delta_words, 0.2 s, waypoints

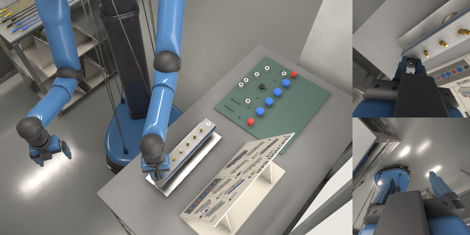R -500 1072 516, 0 100 0, -96 0 -27, 94. L -112 1100 459, 0 100 0, 100 0 5, 25. Base. Camera 1207, -3 84 54, 100 4 0

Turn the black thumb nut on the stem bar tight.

R right 0 L right 0 tipaway 0 open 8 B500500500
